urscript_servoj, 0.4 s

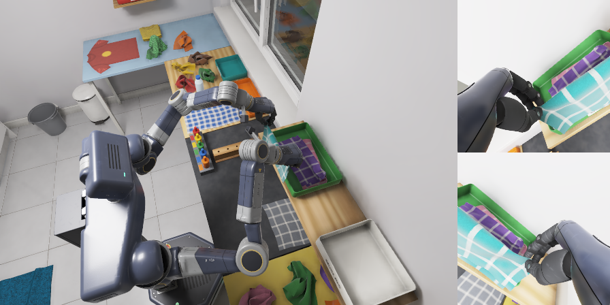R joints 11 102 -58 71 52 -94 45, 609 -22 533, 18 0 -98, 98 9 18, 0, tips 16 42 122, 24 55 125, 7 53 124, -10 43 56, -22 41 51. L joints 38 101 -56 80 67 -86 33, 609 183 533, 18 0 -98, -98 10 -18, 0, tips 16 -42 123, 24 -54 125, 6 -53 124, -10 -43 56, -22 -42 51. Torso joints 660. Base. Camera 294 -445 1338, 13 55 -82, 95 -30 -6
servoj([0.1841, 1.7763, -1.0105, 1.2438, 0.8996, -1.6470, 0.7878]) # right
rq_move(255) # right
set_thumb([0.016, 0.042, 0.122]) # right
set_index([0.024, 0.055, 0.125]) # right
set_middle([0.007, 0.053, 0.124]) # right
set_ring([-0.010, 0.043, 0.056]) # right
set_little([-0.022, 0.041, 0.051]) # right
servoj([0.6621, 1.7686, -0.9824, 1.3909, 1.1632, -1.5058, 0.5697]) # left
rq_move(255) # left
set_thumb([0.016, -0.042, 0.123]) # left
set_index([0.024, -0.054, 0.125]) # left
set_middle([0.006, -0.053, 0.124]) # left
set_ring([-0.010, -0.043, 0.056]) # left
set_little([-0.022, -0.042, 0.051]) # left
set_torso([0.660])
set_base([0.000, 0.000, 0.0000])

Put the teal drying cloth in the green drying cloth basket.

servoj([0.0816, 1.7936, -1.0202, 0.9291, 0.9038, -1.5507, 0.6251]) # right
set_thumb([0.017, 0.056, 0.116]) # right
set_index([0.021, 0.044, 0.121]) # right
set_middle([0.006, 0.045, 0.121]) # right
set_ring([-0.010, 0.043, 0.055]) # right
set_little([-0.021, 0.041, 0.051]) # right
servoj([0.5191, 1.8013, -1.0412, 1.0826, 1.1704, -1.4596, 0.4313]) # left
set_thumb([0.017, -0.056, 0.117]) # left
set_index([0.022, -0.045, 0.121]) # left
set_middle([0.006, -0.047, 0.121]) # left
set_little([-0.021, -0.041, 0.051]) # left
set_base([0.000, 0.000, -0.0002])
